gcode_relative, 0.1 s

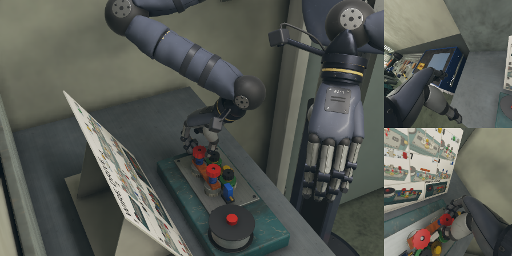R 254 -323 1004, 0 0 -100, -29 -96 0, 27, tips 14 26 124, 24 69 125, 6 68 125, -10 40 64, -21 39 58. L 504 -77 1238, 0 0 -100, -100 0 0, 96, tips 15 12 123, 21 -106 124, 4 -106 125, -13 -107 122, -28 -104 102. Camera 1074 -126 1739, -76 -20 -62, -26 97 0

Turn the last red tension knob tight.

T1 G91 G1 X0.2 Y-0.2 Z-0.5 A0.0 B0.1 C-9.9 S11.8
T1 M100 (thumb) -0.3 1.7 -1.4
T1 M100 (ring) 0.0 0.5 -1.2
